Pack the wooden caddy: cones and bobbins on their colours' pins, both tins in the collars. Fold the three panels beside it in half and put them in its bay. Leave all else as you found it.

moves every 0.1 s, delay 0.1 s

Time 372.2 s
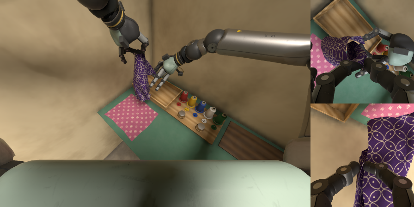C556 R501598367428567518491517402000t500489644i523599632m500507645r477602630e611534306 L485559355530584545595469495000t500510644i523422645m500496644r477422645e396506295 E500556

Rt500503501m500499502
Rt500504500m500496500
Rt500505500m500494500
Rt500506500
Rt500506499m500493499
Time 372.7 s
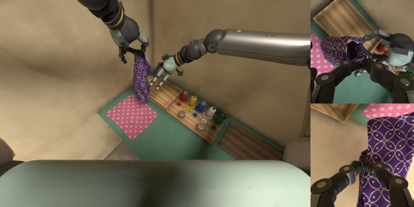C556 R501598367428567518491517402000t500491646i523599632m500507648r477598633e611534306 L485559355530584545595469495000t500510644i523422645m500496644r477422645e396506295 E500556

Rt500507497i500503497m500489495
Rt500513494i500500499m500480490r500501499
Rt500518491i500497502m500472485r500498502
Rt500519490i500495504m500472484r500495504
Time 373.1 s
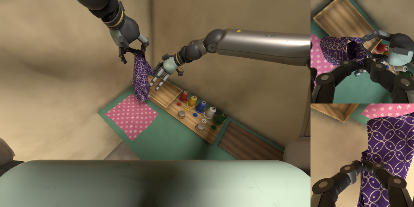C556 R501598367428567518491517402000t500492646i523597634m500506648r477597634e611534306 L485559355530584545595469495000t500510644i523422645m500496644r477422645e396506295 E500556

Ri500496503r500495504
Ri500497502r500495504
Rt500516492r500496503
Rr500497502
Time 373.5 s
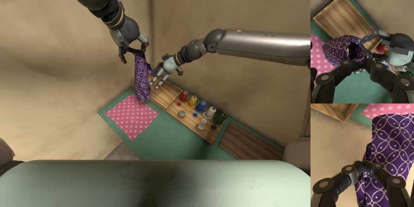C556 R501598367428567518491517402000t500494645i523589640m500505648r477592638e611534306 L485559355530584545595469495000t500510644i523422645m500496644r477422645e396506295 E500556

Ri500501499
hold
Rr500499501
Rr500498501
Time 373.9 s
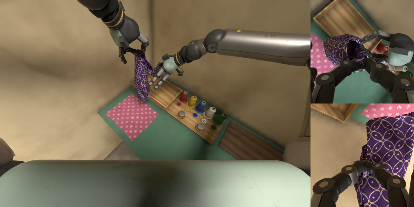C556 R501598367428567518491517402000t500494645i523585643m500506648r477589640e611534306 L485559355530584545595469495000t500510644i523422645m500496644r477422645e396506295 E500556

Rr500499500
hold
hold
hold
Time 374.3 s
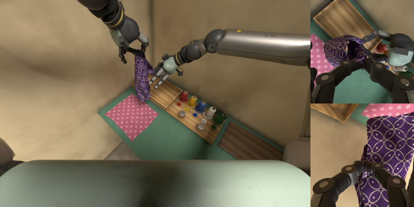C556 R501598367428567518491517402000t500494645i523584643m500506648r477584643e611534306 L485559355530584545595469495000t500510644i523422645m500496644r477422645e396506295 E500556

hold
hold
hold
hold
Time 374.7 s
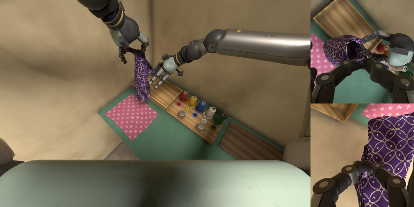C556 R501598367428567518491517402000t500494645i523584643m500506648r477583643e611534306 L485559355530584545595469495000t500510644i523422645m500496644r477422645e396506295 E500556

R501499499 L500501500501500501500
R502498499500501500500 L501501503501501502500
R503497498500503499500 L501502506501502502500
R505496498499504498500 L500502508502502503500
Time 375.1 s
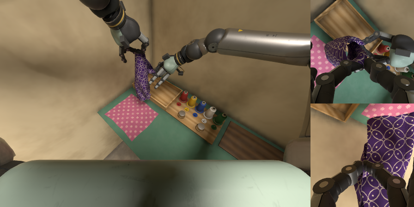C556 R502598367429567519489517402000t500494645i523584643m500506648r477583643e611534305 L485559356528584545596471494000t500510644i523422645m500496644r477422645e397505296 E500556

R506494499499505498500e500490497 L500503511503503504500
R507493499499505498500 L501503514504504504500
R508492499499506497500 L501504516504505505500
R509490499498507496500 L501504519504505506500
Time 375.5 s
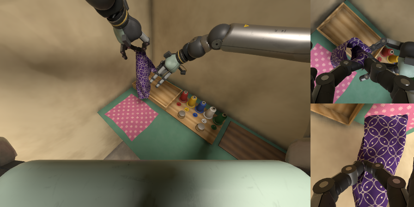C556 R505595367432570523483516403000t500494645i523584643m500506648r477583643e612531304 L485560362526584548597477488000t500510644i523422645m500496644r477422645e400505297 E500556

R511488499498509496500 L501504522505505507500
R512487499498510496500 L501505525506506508500
R514486499498510495500 L501506527506507509500
R514485499498511494500 L501506529507508509500
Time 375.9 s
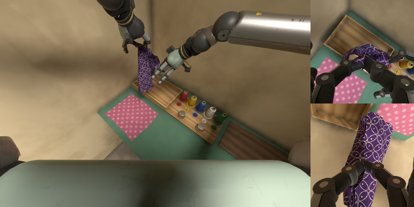C556 R510589367441575530470514406000t500494645i523584643m500506648r477583643e613526301 L485562373521583551597489478000t500510644i523422645m500496644r477422645e405505301 E500556

R515485500498513494500 L502507532508509510500
R516486502497513494500 L503509533507509511500
R517487504497513493500 L505510532506509512500e527498510
R518489506498513492500 L506511530505508513500
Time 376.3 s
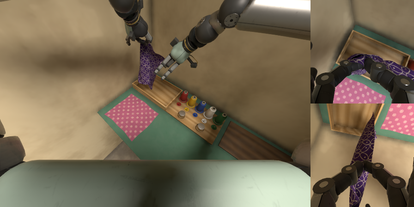C556 R517583368454581537454514412000t500494645i523584643m500506648r477583643e613519299 L487565387515581557593508464000t500510644i523422645m500496644r477422645e414506305 E500556

R517491507498513492500 L507512528505507513500
R517493508498512493500 L508513526504507512500
R515495508498510494500e487486501 L507511524504507510500
R513496508499509494500 L506510521504506510500
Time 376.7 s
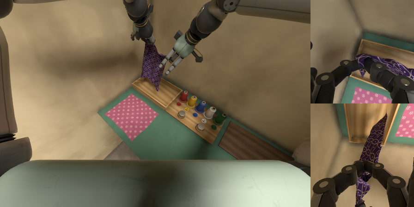C556 R526579372470586542440518422000t500494645i523584643m500506649r477583643e608513299 L490570400507580560585527455000t500510644i523422645m500496644r477422645e427506310 E500556

R511497508499509494500 L506510518503505509500
R510498507499508495500 L505508516503505508500
R509498505499506496500 L504507514503504506500
R507498504500505497500 L504507512502503506500
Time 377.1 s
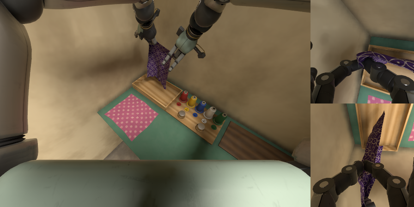C556 R531578376483589543433521429000t500494645i523584643m500506649r477583643e603508300 L492574409501578563577540450000t500510644i523422645m500496644r477422645e437508313 E500556

R506499503500505497500 L503505509502503505500
R505500502500504497500 L502504507502502504500
R503500502500503498500 L500503505501501502500
R502499501 L501503503501501502500
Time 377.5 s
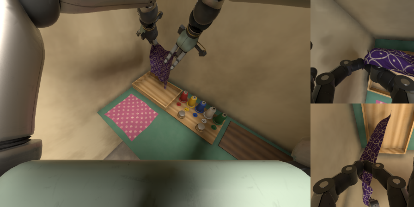C556 R534577377489589544429524433000t500495645i523584643m500506649r477583643e600506301 L493576413498576564572546448000t500510644i523422645m500496644r477422645e443510314 E500556

L500502501501501501500
R500500499
L499500498
hold
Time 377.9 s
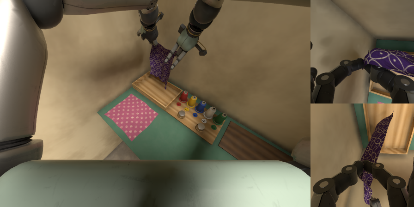C556 R534577378490589544429524434000t500495645i523584643m500506649r477583643e599506301 L493577414498576565571547447000t500510644i523422645m500496644r477422645e444511314 E500556

hold
hold
hold
hold
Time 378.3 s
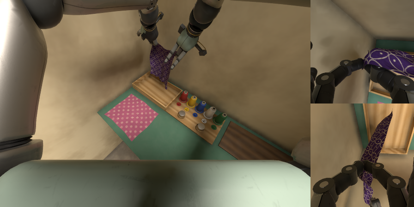C556 R534577378490589544429524434000t500495645i523584643m500506649r477583643e599506301 L493577414498576565571547448000t500510644i523422645m500496644r477422645e444511314 E500556

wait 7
R500501499499501500500 L499501499
R501503499499502500500 L499502499
R501504499498504499500 L499504499
R502505500497505499500 L499506499499500500500
R502506500497506499500 L498507500
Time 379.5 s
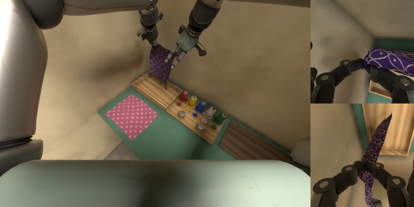C556 R535578378492590542427523436000t500495645i523584643m500506649r477583643e598506302 L493577414498576565571547448000t500510644i523422645m500496644r477422645e444511314 E500556

R503508500496507499500 L498507500
R503507500496506499500 L499507499
R502506500497505499500 L499506499
R502504499498504499500 L499504499
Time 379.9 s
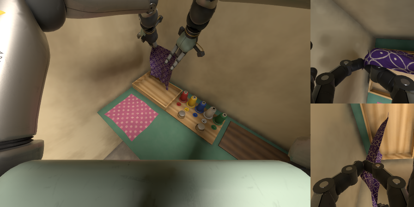C556 R536581378496593537421521442000t500494645i523584643m500506649r477583643e594507304 L493580414498577564571546447000t500510644i523422645m500496644r477422645e444513315 E500556

R501503499499502499500 L499503499
R500502499500501500500
hold
hold
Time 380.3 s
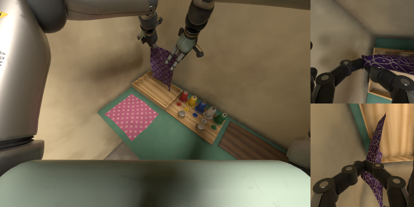C556 R537582379499593536419520444000t500494645i523584643m500506649r477583643e593507305 L493582415498577564571546447000t500510644i523422645m500496644r477422645e444514315 E500556

hold
hold
R497500497 L497500496
R495500494500499501500 L495501493499500500500
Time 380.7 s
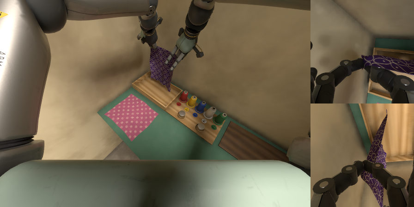C556 R537582379499593536419520445000t500494645i523584643m500506649r477583643e593507305 L493582415498577564571546447000t500510644i523422645m500496644r477422645e444514315 E500556

R491501489499498501500 L491501490499499501500
R488502485499497501500 L488501486499499501500
R483502481500496502500e502497498 L484502481498499501500
R480503477500496503500e502498498 L480504477497498502500
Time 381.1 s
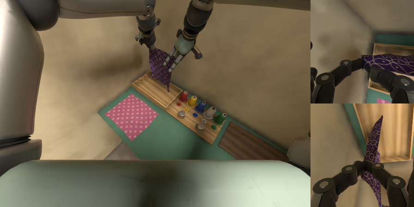C556 R533582375496594535421518442000t500494645i523584643m500506649r477583643e593507304 L489582411497577563571546447000t500510644i523422645m500496644r477422645e440512314 E500556

R479505475499497503500e501500499 L479506475497498503500
R480507476499497502500 L479507476498498502500
R483506480499497501500 L482506481498498502500
R486505484499498501500 L486506485
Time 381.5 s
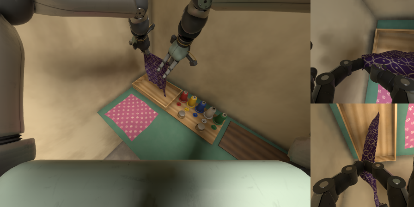C556 R525584365491594534423515438000t500494645i523584643m500506649r477583643e594507304 L481584401493579561571547448000t500510644i523422645m500496644r477422645e431509312 E500556

R491505489 L491504489498499501500
R494503492500499501500 L494503493
R497501496 L498501496
R500501498
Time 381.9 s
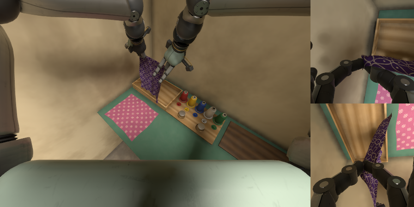C556 R520586360489594533424514436000t500494645i523584643m500506649r477583643e593507305 L476586396491581558571546447000t500510644i523422645m500496644r477422645e427508311 E500556

hold
hold
L500501499
R501503500 L501504500
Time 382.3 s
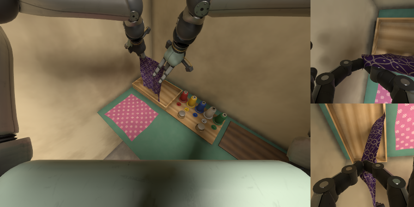C556 R520586360489594533424514436000t500494645i523584643m500506649r477583643e594507305 L476586396491581558571546447000t500510644i523422645m500496644r477422645e427508311 E500556

R502507501 L502508501
R505513504499500500500 L505513503
R508519507 L507519506501500501500
R512524513498499501500 L511524511
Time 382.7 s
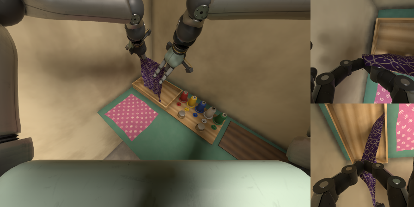C556 R521589361489594533424513436000t500494645i523584643m500506649r477583643e594509306 L477589397491581558571546447000t500510644i523422645m500496644r477422645e429510312 E500556

R516526517496498501500 L516527516501501499500
R518528519495497500500 L517528518502501498500
R516528518495497500500e500514507 L516528517502501498500
R513525515496497500500e499511506 L513524514502502499500
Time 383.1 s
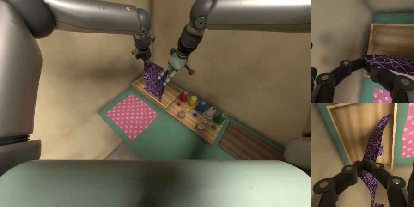C556 R527600368488596527426509433000t500494645i523584643m500506649r477583643e596516308 L483600404491580560571547448000t500510644i523422645m500496644r477422645e436518317 E500556

R510519511498498500500 L510519510502502499500
R508514507498499500500 L508514507
R505508504499499500500 L505509504501500499500
R502504502 L502504501
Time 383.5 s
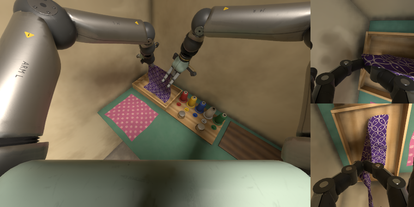C556 R533609373487597521428505431000t500494645i523584643m500506649r477583643e596521310 L488609409494579561571547447000t500510644i523422645m500496644r477422645e441525320 E500556

hold
hold
hold
hold
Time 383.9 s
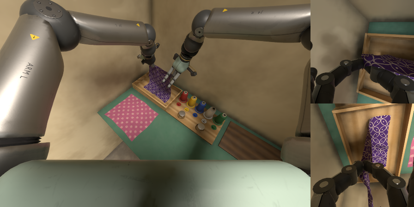C556 R533610374486597521429505430000t500494645i523584643m500506649r477583643e596522310 L489610410494579562571547447000t500510644i523422645m500496644r477422645e442526320 E500556

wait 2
R501503501 L501503501
R503506503499500500500 L503506503501501500500
R505511506498499500500 L505511506
R507515509498499500500 L507515508501501499500
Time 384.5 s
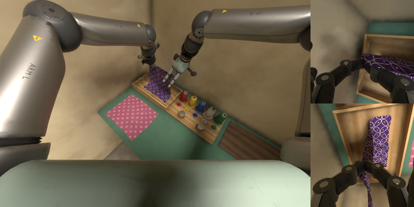C556 R534611375487597520429505430000t500494645i523584643m500506649r477583643e596522311 L490612411494578562571547447000t500510644i523422645m500496644r477422645e443527320 E500556

R510519512498499500500 L510519511502501498500
R511521514498499501500 L511521513502501498500
R510519513498499501500 L510519512502501499500
R509516510498499500500 L508516509
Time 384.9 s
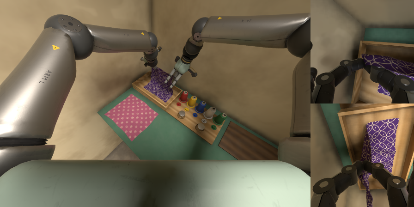C556 R538619380486598517430502429000t500494645i523584643m500506649r477583643e594527313 L494619416497577563571546447000t500510644i523422645m500496644r477422645e448534322 E500556

R505511506499499500500 L506511506501501499500
R503507503 L503507503
R500505500499499501500 L500505499
R498504497 L497504496
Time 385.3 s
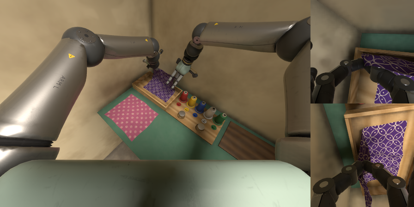C556 R541624384485598514431500428000t500494645i523584643m500506649r477583643e592531315 L497625419498577564571546447000t500510644i523422645m500496644r477422645e452540322 E500556

R496505494498498502500 L493506492499499501500
R493506491496497503500 L490508489498498502500
R490509488495497505500 L488511486498498503500
R487511485494496506500 L485513484497498503500
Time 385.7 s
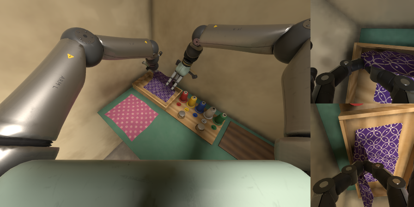C556 R539627382481598510433495426000t500494645i523584643m500506649r477583643e592532315 L494627417496577563571547447000t500510644i523422645m500496644r477422645e450540322 E500556

R484515482491496507500 L482516480496496505500
R480518479489497507500 L481519478496495507500
R479522477488498507500 L482523478496496508500
R480525477488497507500 L483526479496497508500
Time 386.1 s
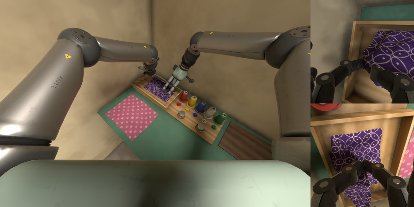C556 R532633374472596496438479424000t500494645i523584643m500506648r477583643e591538317 L487634409487580559570549449000t500510644i523422645m500496644r477422645e448540323 E500556

R483525481489497506500 L486527482497499508500
R487524485490498505500 L489524487498500508500
R490523488492499504500 L492521491498500507500
R493521491495499503500 L495515494498501505500
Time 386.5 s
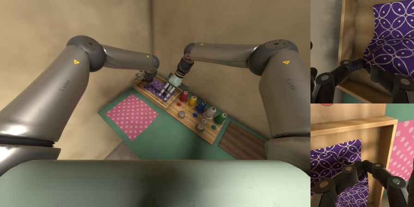C556 R524643365464591479444460428000t500494645i523584643m500506648r477583643e586547319 L480645401476580555565555448000t500510644i523422645m500496644r477422645e451545323 E500556

R495515494497500503500 L497510495498501503500
R497510495 L498507497499501502500
R498505497 L499504498
hold
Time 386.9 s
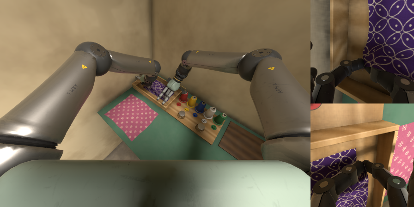C556 R522650363460588473446454430000t500494645i523584643m500506648r477583643e584552320 L479650400472580553561557445000t500510644i523422645m500497644r477422645e453549323 E500556

hold
L500500499
hold
R500502499 L500501499
R499503499500499500500 L499503498
R498505498 L498505497
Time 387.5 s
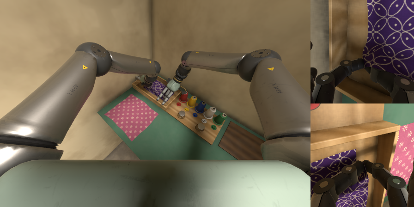C556 R522650363460588474446454430000t500494645i523584643m500506648r477583643e584553320 L479650399472580553561557445000t500510644i523422645m500497644r477422645e453549323 E500556

R498507497 L498507497
R498508497 L498508497
R498508498 L498507497500499501500
R498506498 L498505497
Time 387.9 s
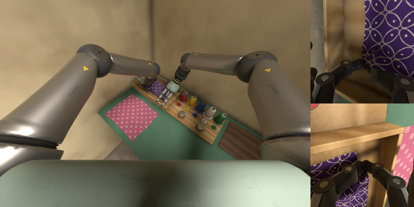C556 R521653362460588473446454429000t500494645i523584643m500506648r477583643e582554320 L478653399472580553561557445000t500510644i523422645m500497644r477422645e453551323 E500556

R499504498499500501500t500515492r500505497 L499504498m500516492
Rt500510495m500481489 Lt500491496i500494497m500511495r500494497
R500501499500500500500t500499498i500511493m500496495r500511493 Lt500499499i500483491m500499500r500486492
Rt500492500i500517487m500506498r500514490 Lt500504501i500481489m500492503r500481489
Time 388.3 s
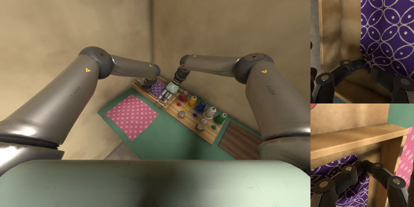C556 R521655362459587472447453430000t500494645i523584643m500506648r477585642e582556320 L478655398471580553561558446000t500510644i523421644m500496644r477421644e454552323 E500556

Rt500491500i500515489m500507498 L500500499t500504501i500485490m500490503r500485490
Rt500491501m500507500 Lt500505501i500490492m500491503r500489492
Rt500496500i500507494m500504500r500504496 Lt500503501i500493494m500496501r500493494
Rr500504496 Lt500502500m500499500
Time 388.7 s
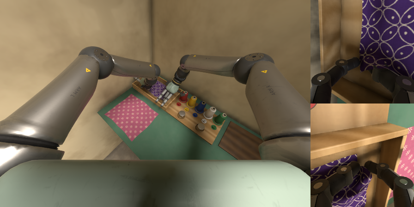C556 R521655362460587472447453430008t500486645i523598633m500512646r477598633e582556321 L478655398471580553561558446008t500513645i523401633m500488647r477402633e454552323 E500556

Rt500498500m500502500 Lt500502500
Rt500496500m500504500r500502498 Lt500505500m500497499
Ri500502498 Lt500506501m500497500
Rt500498500 Lt500506501
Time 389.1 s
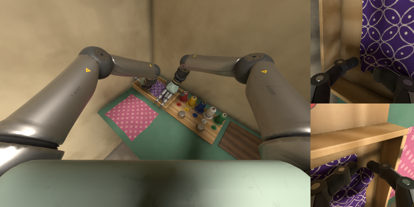C556 R521655362460587472447453430014t500484645i523601631m500515646r477597634e582556321 L478655398471580553561558446010t500514644i523397629m500486647r477398629e454552323 E500556

Lt500506501m500499500
Ri500503497 Lt500506501
hold
hold
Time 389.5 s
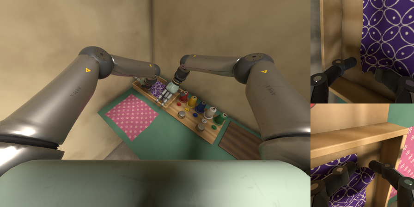C556 R521655362460587472447453430018t500482645i523600631m500517646r477596635e582556321 L478655398471580553561558446015t500516644i523397629m500484647r477397629e454552323 E500556

Lt500506502
hold
hold
R499497499t500499500m500501500e499494501 L498501497t500507502m500499500
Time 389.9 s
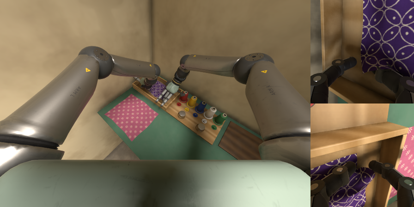C556 R521655362460587472447453430018t500482645i523600631m500517646r477596635e582556321 L478654398471580553561558446015t500517644i523397629m500484647r477397629e454552323 E500556

R499493498501500499500 L496500494
R498487498502500499500 L494498491499499500500t500507502
R497483496502501498500t500499500 L493495489498498500500
R497481496502502497500 L494487490498498499500
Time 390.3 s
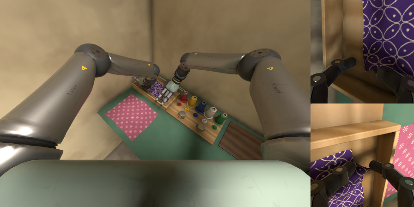C556 R520650361461588474446455429020t500481645i523600631m500518646r477596635e583552320 L476653396471580552562557446020t500521645i523397629m500483647r477397629e452550323 E500556

R496482495502502496500 L497480493499498498500t500499500
R496484495502502496500 L498479495499497498500t500496499
R496487495502502496500 L499483495499498498500
R497491497 L500488496500499498500
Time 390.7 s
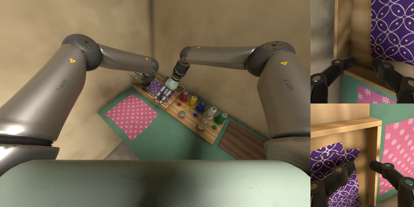C556 R519643360465591478441461429020t500480645i523600631m500518646r477596635e586547320 L475645393471582549565555447021t500521646i523397629m500483647r477397629e448544323 E500556

R498494498501501498500 L499492498500499499500t500498499
hold
Lt500499500
hold
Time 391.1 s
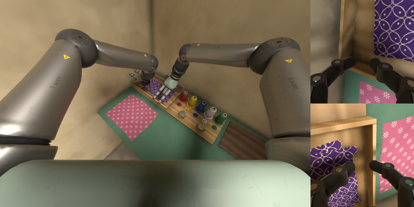C556 R518641359467592480439463430020t500480645i523600631m500518646r477596635e586544319 L475642392472583549566554448018t500519645i523397629m500483647r477397629e446541323 E500556

hold
R499500498t500496500m500504500 L500500498500498499500t500504500m500496500
R499500497500501500500t500493500m500507500 L499499497500497498500t500507500m500492500
Rt500490500m500510500 L498499497500495497500t500510500m500490500
R499500498500501499500t500488500m500511500 L497498497500493496500t500511500m500489500
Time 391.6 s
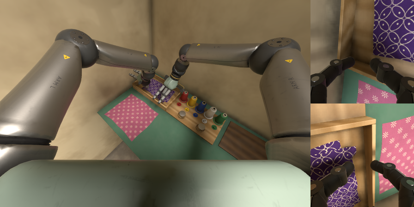C556 R518640359467592480439463430026t500478645i523600631m500521646r477596635e587544319 L475642392472583548568553449024t500522645i523397629m500480647r477397629e446541323 E500556

R498499497500502498500t500489500m500510500 L497498495500490494500t500511500m500489500
R497499496500503498500t500493500 L496497495500488493500
R497499496500503498500 L496496494499487492500
R497499495500503498500 L496496493499486492500
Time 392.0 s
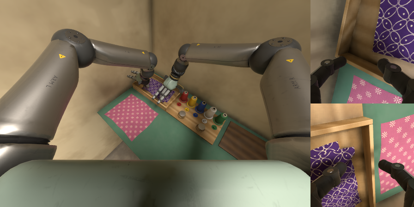C556 R517640358468593481436464432049t500466645i523600631m500533646r477596635e587544319 L474641390472585544579546460048t500533645i523397629m500468647r477397629e443541323 E500556

R496499495501503498500 L495496494499486492500
R496499495501504498500 L496496494499486492500
R496498494500505497500 L496497494500486492500
R496498493500505497500 L495497494500486492500
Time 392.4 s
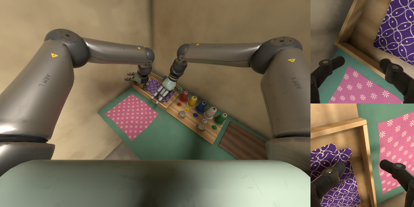C556 R516639356470594483432467435051t500465645i523600631m500534646r477596635e587544319 L472639388474589537591535477051t500535645i523397629m500466647r477397629e439541323 E500556

R494498493501505497500 L495497493499486491500
R495498493501506496500 L495498494499486491500
R494498492500506496500 L495498494500486492500
R494498492500506496500 L495499494500486492500
